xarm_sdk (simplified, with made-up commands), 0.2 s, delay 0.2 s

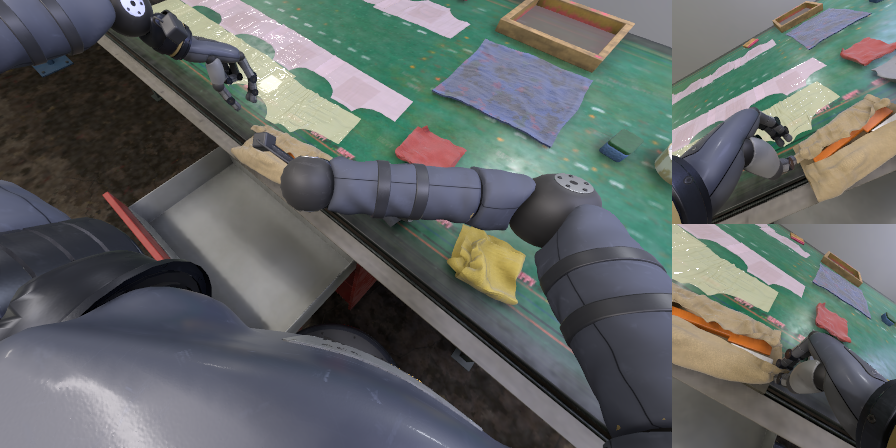R 411 160 869, 7 19 -98, 96 -28 1, 0, tips 15 39 126, 25 49 125, 9 50 127, -9 40 59, -21 40 54. L 509 402 952, -8 -23 -97, -94 35 0, 22, tips 15 -28 125, 24 -65 126, 6 -65 125, -10 -40 66, -21 -39 59. Base. Head 22 62. Camera 110 25 1346, 43 18 -88, 38 -93 0
right.set_servo_cartesian([410.7, 159.9, 869.0, 179.5, -11.8, 73.6])
right.set_gripper_position(0)
right.move_thumb(15.2, 39.0, 125.7)
right.move_index(24.6, 49.0, 125.2)
right.move_middle(8.7, 50.2, 127.1)
right.move_ring(-9.4, 40.2, 59.4)
right.move_little(-21.1, 39.8, 53.6)
left.set_servo_cartesian([508.6, 401.9, 952.2, -179.9, -14.0, -110.3])
left.set_gripper_position(194)
left.move_thumb(15.2, -28.3, 124.7)
left.move_index(24.0, -65.1, 125.8)
left.move_middle(6.2, -65.3, 125.2)
left.move_ring(-9.8, -40.0, 65.6)
left.move_little(-21.4, -38.9, 59.2)
base.move(0.0, 0.0, 0.0)
head.move(22.1, 62.0)

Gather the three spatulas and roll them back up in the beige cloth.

right.set_servo_cartesian([411.9, 160.7, 876.2, 179.9, -12.2, 73.6])
right.move_thumb(16.2, 59.1, 118.6)
right.move_index(21.6, 41.0, 122.2)
right.move_middle(4.7, 39.2, 121.1)
right.move_ring(-10.4, 41.2, 56.7)
right.move_little(-21.3, 41.5, 51.3)
left.set_servo_cartesian([508.6, 401.8, 952.3, -179.9, -14.0, -110.3])
left.set_gripper_position(193)
left.move_thumb(15.2, -28.1, 124.8)
left.move_index(23.9, -65.2, 125.7)
left.move_middle(6.2, -64.9, 125.2)
left.move_ring(-9.8, -39.9, 65.1)
left.move_little(-21.2, -38.9, 59.2)
